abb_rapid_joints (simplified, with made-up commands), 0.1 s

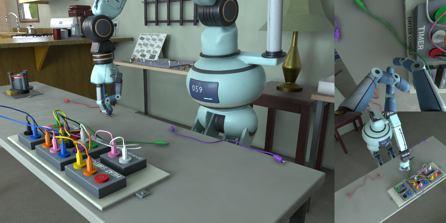R joints 6 41 100 4 36 30, 465 -41 808, -9 4 -100, 76 -64 -9, 23, tips 0 28 102, 13 8 146, -13 7 147. Torso joints 271. Base. Camera 977 730 1068, -67 -68 -28, -71 70 -1
MoveAbsJ [5.7,40.6,100.2,4.4,36.5,30.4], v10, fine, tool0;
g_MoveTo 23.1;
Set_thumb [0.0,28.2,102.1];
Set_index [13.4,7.8,146.3];
Set_middle [-13.2,7.3,146.7];
Set_torso [270.7];
Set_base [0.0,0.0,0.0];

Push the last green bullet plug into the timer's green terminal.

MoveAbsJ [6.0,43.7,95.8,11.2,44.2,28.7], v300, fine, tool0;
g_MoveTo 23.0;
Set_thumb [0.0,28.1,101.9];
Set_index [13.7,7.8,145.7];
Set_middle [-13.0,7.3,146.7];
Set_base [-0.2,-0.1,0.0];
